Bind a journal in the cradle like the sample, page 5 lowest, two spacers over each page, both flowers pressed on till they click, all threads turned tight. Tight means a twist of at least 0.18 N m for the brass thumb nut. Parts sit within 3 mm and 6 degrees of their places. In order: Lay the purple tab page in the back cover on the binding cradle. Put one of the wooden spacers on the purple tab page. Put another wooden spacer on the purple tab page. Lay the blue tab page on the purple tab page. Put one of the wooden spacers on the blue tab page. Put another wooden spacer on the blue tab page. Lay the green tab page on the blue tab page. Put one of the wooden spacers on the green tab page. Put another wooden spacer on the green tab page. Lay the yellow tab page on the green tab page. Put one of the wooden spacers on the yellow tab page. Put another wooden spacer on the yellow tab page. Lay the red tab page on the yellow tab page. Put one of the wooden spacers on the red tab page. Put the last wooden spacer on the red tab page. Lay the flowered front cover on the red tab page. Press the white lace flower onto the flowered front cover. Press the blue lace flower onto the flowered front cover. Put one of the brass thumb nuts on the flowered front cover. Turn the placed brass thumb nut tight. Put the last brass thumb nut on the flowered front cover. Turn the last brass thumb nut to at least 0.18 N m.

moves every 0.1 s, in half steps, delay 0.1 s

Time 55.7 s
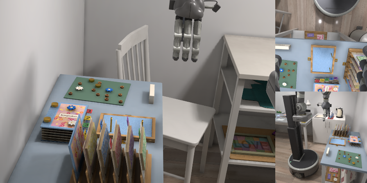C526 R550626606500600500498500400152t500408676i530590678m500590678r470590678e629511569

hold
B500500498
B500500492
B500500485
B500500477
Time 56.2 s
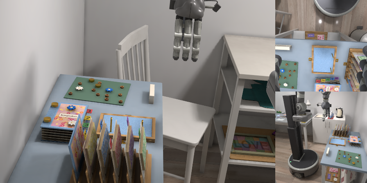C526 R551626608500600500496500400152t500408676i530590678m500590678r470590678e630511570

B500500470
B500500462
R502500502 B500500456
B500500450
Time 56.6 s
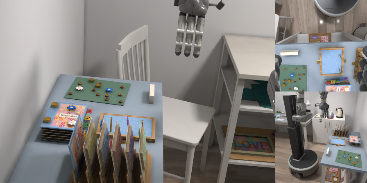C526 R557626620500600500484500401152t500408676i530590678m500590678r470590678e631511573

B500500445
B500500439
B500500434
B500500430
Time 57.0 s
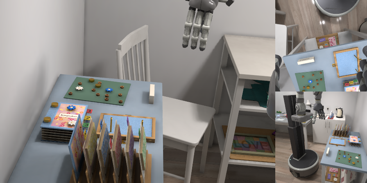C526 R569626638500600500466500406152t500408676i530590678m500590678r470590678e633511578

B500500427
B500500424
B500500421
B500500420
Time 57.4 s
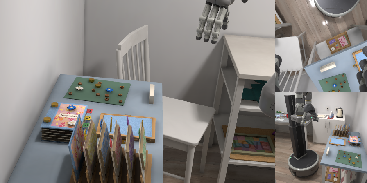C526 R590626658500600500445500416152t500408676i530590678m500590678r470590678e637511584

R502500500 B500500419
B500500419
B500500419
B500500421
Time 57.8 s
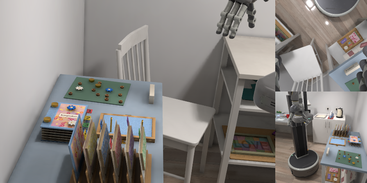C526 R612626671500600500428500431152t500408676i530590678m500590678r470590678e642511588

B500500422
B500500425
B500500428
B500500433
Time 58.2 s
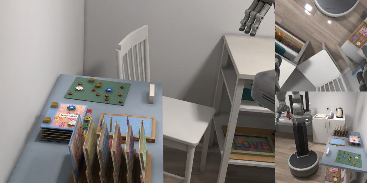C526 R643626679500600500412500452152t500408676i530590678m500590678r470590678e650511592

B500500438
B500500442
B500500447
B500500454
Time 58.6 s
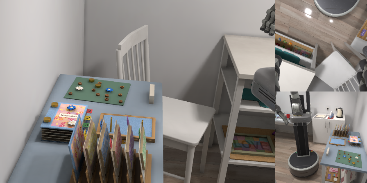C526 R664626680500600500405500469152t500408676i530590678m500590678r470590678e655511593

R498500502 B500500461
B500500467
B500500474
B500500481
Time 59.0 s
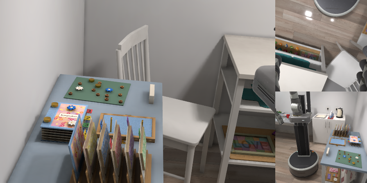C526 R676626679500600500402500479152t500408676i530590678m500590678r470590678e659511593

B500500489
R498500500
B503500507
B508500518
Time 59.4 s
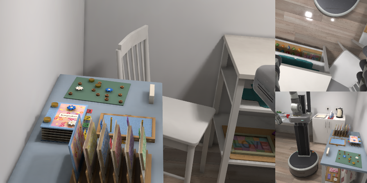C526 R678626679500600500402500480152t500408676i530590678m500590678r470590678e659511594

B514500531
R497500503 B518501541
B523501551
R496500499 B526501558
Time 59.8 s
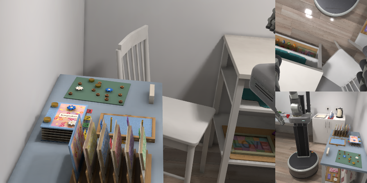C526 R661626688500600500405500469152t500408676i530590678m500590678r470590678e653511601

B529502565
B532502571
B534502573
B534502575
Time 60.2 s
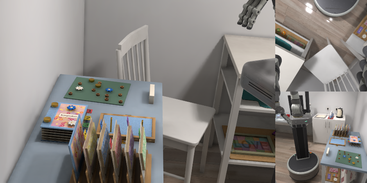C526 R630626699500600500414500449152t500408676i530590678m500590678r470590678e641511612

B534502575
B533502573
B531502569
B529502564
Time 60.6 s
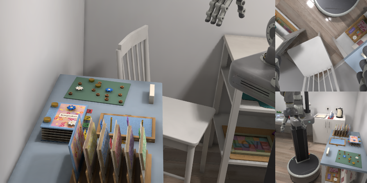C526 R595626703500600500428500431152t500408676i530590678m500590678r470590678e626511621

B526502556
B522501546
B517501536
R504498501 B512501526
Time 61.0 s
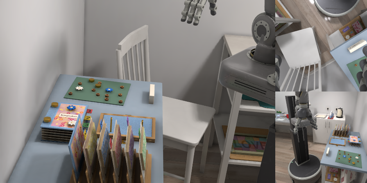C526 R572626702500600500439500421152t500408676i530590678m500590678r470590678e615511625

B507501515
R504500501
hold
hold
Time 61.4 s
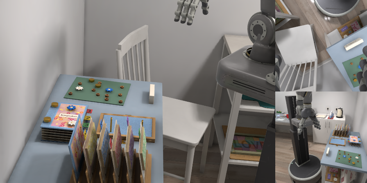C526 R569626701500600500441500419152t500408676i530590678m500590678r470590678e613511625

hold
hold
hold
B500500500
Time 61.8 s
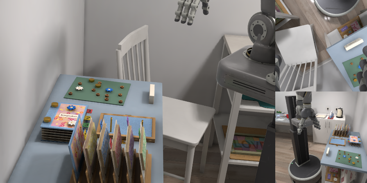C526 R569626701500600500441500419152t500408676i530590678m500590678r470590678e613511625

Ri500504498r500504498
Ri500515493r500515493
Ri500524487r500524487
Ri500528483r500528483
Ri500522484r500522484
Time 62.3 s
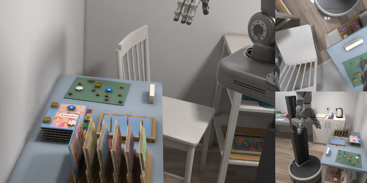C526 R569626701500600500441500419152t500408676i530608670m500590678r470608670e613511625

Rr500512490
hold
Ri500505496r500505496
Rt500503500i500503497m500498500r500504496
R494504489500494500500t500511500i500503497m500489500
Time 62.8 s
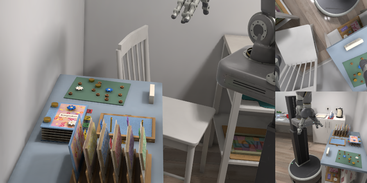C526 R569626701500600500441500419152t500407676i530623658m500590678r470622659e613511625

R486508472498484498500t500512500m500488500
R472514449497474497500t500511499m500489499r500501499
R461522428497464495500t500509499m500490499
R454526412495454495500t500507500m500489500
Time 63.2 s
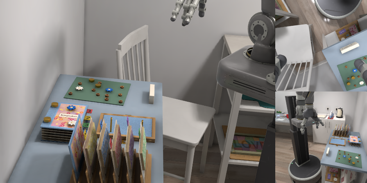C526 R564629693502600499454500411133t500420676i530625657m500576678r470624657e613511623

R448528403495448495500t500506500m500488500
R446530400495448495500t500506500m500489500
R446530400495448495500t500507500m500495500
R446530400493448494500t500508500m500496500
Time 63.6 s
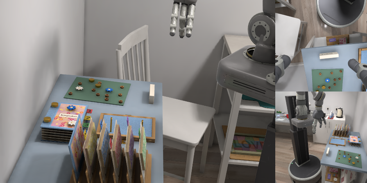C526 R553635671507600497492498400112t500428676i530625657m500563678r470625657e611511621

R446530400493448494500t500508500
R446530400493448494500t500502500i500498501m500489500r500499502
R448528401493448494500t500498500i500500501m500499500r500500501
R451526407495452495500t500503500
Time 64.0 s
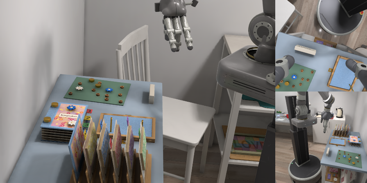C526 R541642649514599498532493406100t500434676i530623658m500557678r470625657e602512622

R455524416495458497500
R467520437495468497500i500501500r500501499
R478514458496478499500
R488506479498488502500
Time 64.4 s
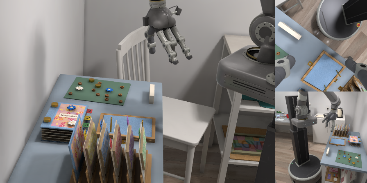C526 R532647632518598499558489419100t500436676i530625657m500560678r470624657e594515623

hold
hold
hold
R494502482498496500500t500506500m500493500
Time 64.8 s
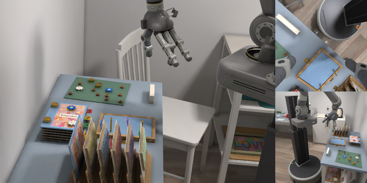C526 R531647630518598499561489421100t500437676i530625657m500560678r470625657e594515623

R486506460497488497500t500511500m500488500
R478512434495480497500m500488500
R470516414493474496500t500508500m500488500
R465518400493468496500t500506500m500488500
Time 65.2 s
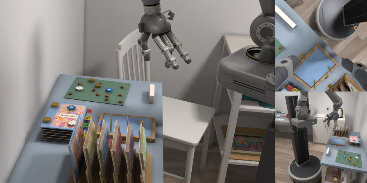C526 R528649619520598498569485429080t500445676i530625657m500549678r470625657e587517623

R464518396493466496500t500505500m500488500
R462518393491466496500t500511500m500488500
R462520393490466498500t500511500m500488500
R464520394490468498500t500512500m500488500
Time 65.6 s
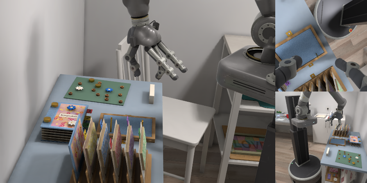C526 R520653599523597499583479448063t500451676i530625657m500537678r470625657e577521621

R464518392490468498500t500513499m500488500
R462518391491468496500t500513500m500495500
R462518393491466496500t500513500m500495500e437548462
R465518400490468498500t500502500
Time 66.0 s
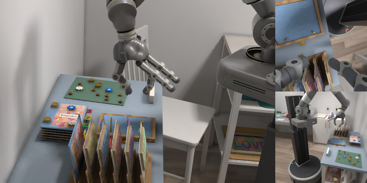C526 R511657571528596499593473476034t500467676i530625657m500524678r470625657e558534613

R471516410492472498500t500506498i500497502m500486496r500497503
R478512432494480499500t500504500i500499500m500499500r500501500
R483508455496486501500t500508498i500499501m500491497r500498501
R492504480t500516495i500495504m500482492r500496503
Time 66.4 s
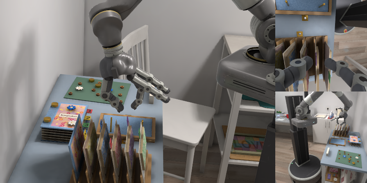C526 R505661553530595500595470495020t500473676i530623658m500517677r470624657e549543606

Rt500501500i500501499m500502501r500501499
Rt500499501i500502498m500510503r500503497
Rt500495503r500507494
R500502500m500508502
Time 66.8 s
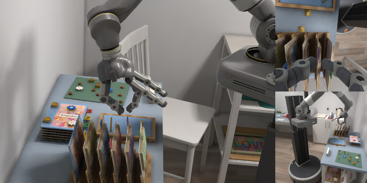C526 R505661552529596499596471497015t500478675i530623658m500517677r470619662e549543606

R502512500
R504524501
R506532499
R508536500
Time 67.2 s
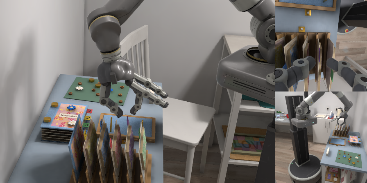C526 R505665552529596499596471497022t500476676i530624657m500521678r470624657e547545606

R508534500
R506528501
R504516501
hold
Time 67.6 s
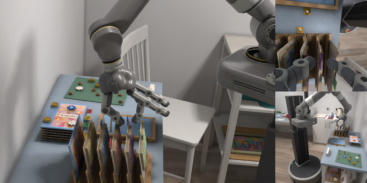C526 R507672552529596499596471497022t500477676i530624657m500521678r470624657e546547606

R500498500
Rt500504500m500496500
Rt500505500
Rt500505500m500496500
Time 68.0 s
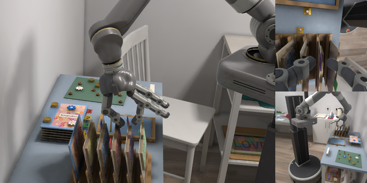C526 R506672552529596499596471497017t500479676i530624657m500519678r470624657e546547606

Rt500505500m500496500
Rt500505500m500496500
Rt500505500m500496500
Rt500505500m500495500
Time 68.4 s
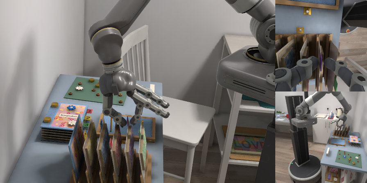C526 R506672552529596499596471497007t500485676i530624657m500515678r470624657e546547606

Rt500505500m500495500
Rt500505500m500495500
Rt500504500m500495500
Rt500505498i500499501m500492497
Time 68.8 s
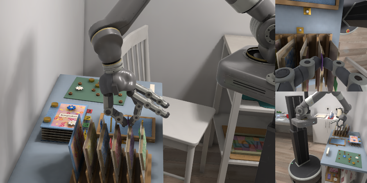C526 R506672552529596499596471497000t500489676i530624657m500511679r470624657e546547606

Rt500515492i500495504m500477487r500497503
Rt500524486i500493506m500463477r500493506
Rt500527484i500492506m500460474r500491508
Ri500492506m500460474r500492507
Ri500492506r500492506
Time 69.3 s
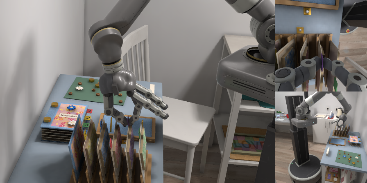C526 R506672552529596499596471497000t500491675i530618662m500509677r470619662e546547606

Ri500492505r500493505
Ri500492505r500494504
Ri500492505r500494504
R500496500i500492505r500495503
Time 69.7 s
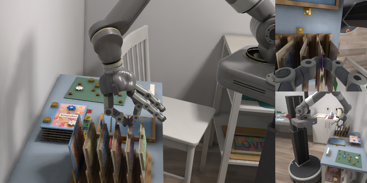C526 R507672552529596499596471497000t500491675i530608669m500509677r470609669e546547606

R496482501i500492504r500496502
R491460502i500492504r500497502
R486434507498500500500i500493504r500496502
R482418515494500499500
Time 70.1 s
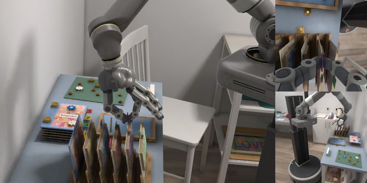C526 R505665552529596499596471497000t500491675i530598674m500509677r470605672e548544607

R489438532490502500500
R495466550486504499500r500498501
R497480559484504499500r500497501
R497484561482504500500e516492577
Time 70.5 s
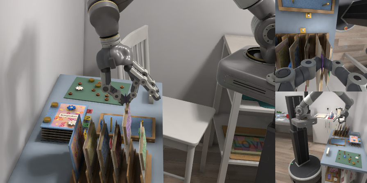C526 R503654560529595491596471498000t500491675i530595676m500509677r470601674e554538617

R501490560482506498500e509506598
R503494562482508496500r500497501e507520608
R503498560480508498500e510528611
R507500563479512493500e516534612
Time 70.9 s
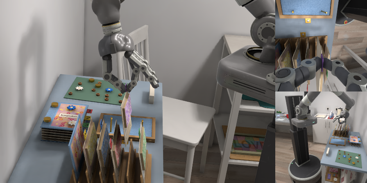C526 R503652573529593476595469497000t500491675i530595676m500509677r470597675e556541640

R511502570476522487500e520542613
R515506571475530482500e526552616
R519510564476534478500e527562610
R519512553479534475500e528572604
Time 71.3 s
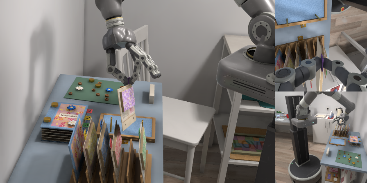C526 R505652586531585458591461488000t500491675i530595676m500509677r470596676e560548659

R519514545481534475500e530578597
R519516543483534474500e535572583
R522516540483534474500e537554563
R523514536483534474500e540538550
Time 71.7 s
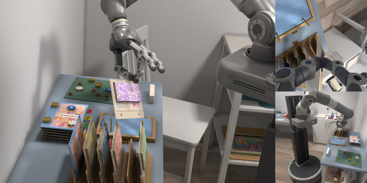C526 R510655598531570436574439471000t500491675i530595676m500509677r470596676e570566683

R523514536483534474500e543534546
R522516538483534474500e545534545
R522516538483534474500e548532541
R520516537483534476500e551530538
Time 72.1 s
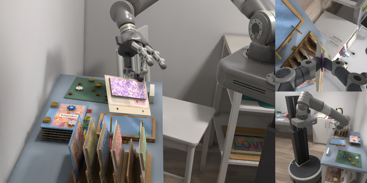C526 R515658605525555420551422463000t500491675i530595676m500509677r470596676e580573693

R522516538483534476500
R525514536483534474500
R523516536483534474500
R521524533483532476500
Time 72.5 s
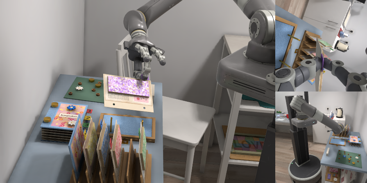C526 R519661614511540409524410463000t500491675i530595676m500509677r470596676e593580701

R522536531485530476500
R517546524490524481500
R510550512494514490500
R503542505
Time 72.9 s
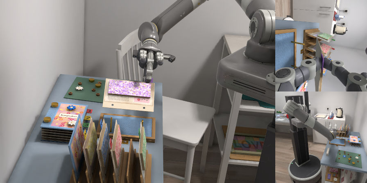C526 R523669620497530405502405470000t500491675i530595676m500509677r470596676e600588705

R500522500
hold
hold
hold
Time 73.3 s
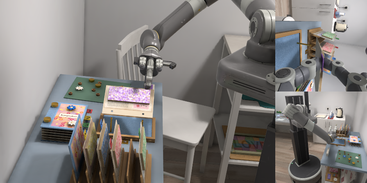C526 R523674620496529404501404471000t500491675i530595677m500509677r470596676e600591705

R498512500
R498524500
R498524500
R500518500504500501500
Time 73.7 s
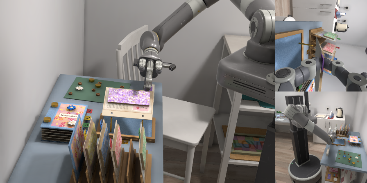C526 R523676620496530405501405470000t500491675i530595677m500509677r470596676e599593705

R500516500506500499500
R500514500506500499500
R500514500508500502500
R500514500508500502500
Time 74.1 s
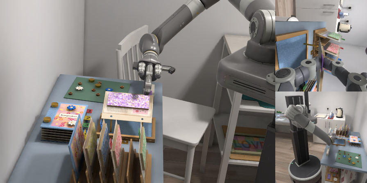C526 R523681620496533406501406467000t500491675i530595677m500509677r470596676e597593705

hold
R500502500
hold
hold
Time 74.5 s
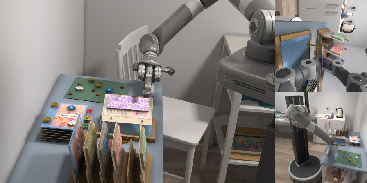C526 R523682619496536407502407464000t500491675i530595677m500509677r470596676e597593705

R500510500506500499500
R500522498515500499500
R500528498519500498500
R500530498520500500500
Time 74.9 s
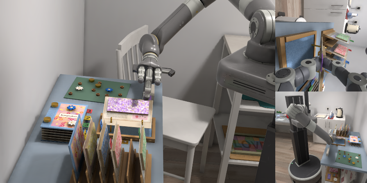C526 R523687619497543410501410457000t500491675i530595677m500509677r470596676e594590704

R500528498518500500500
R500524500516502500500t500520490m500468482r500499500
R499520504518502500500t500507497m500488495
R501516506520500500500t500499500m500501500r500501500
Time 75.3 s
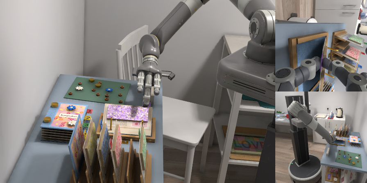C526 R523693619496555416501416445000t500490676i530595677m500509677r470595676e591585702

R500516508520500500500t500499499m500502500r500501500
R500518510523500499500t500502499m500499500
R502520509523500499500t500501499m500500499
R501520506520500500500t500498499m500502499
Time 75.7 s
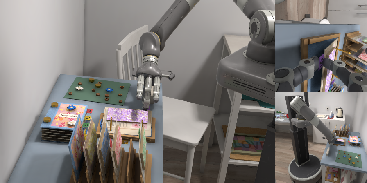C526 R523697621497568426500426432002t500487676i530595677m500513678r470596676e586577697

R501516506520500500500t500489499i500514492m500510499r500514492
R500510508519500498500t500487499i500522487m500511500r500519489
R501500506513500499500t500487499i500523486m500509500r500520488
R501492506t500495500i500516489m500503501r500516488
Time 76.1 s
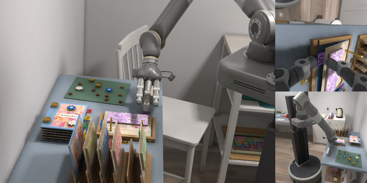C526 R523700623497576435500435424024t500476675i530614666m500523678r470613666e582570693

R501478506t500500501i500510492m500499500r500511492
R497466505504500501500r500507494
R488458510515500499500m500498500r500504497
R478458518523500497500i500502498
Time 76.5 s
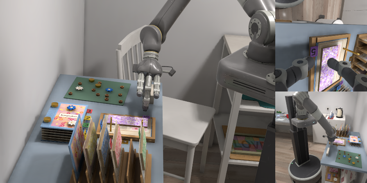C526 R522693625496580440500440420024t500475676i530623658m500522678r470624658e583561689

R480468516523500497500t500501500r500501499e476432440
R485480513516498500500e482452453
R492490508508498500500e491476476
hold
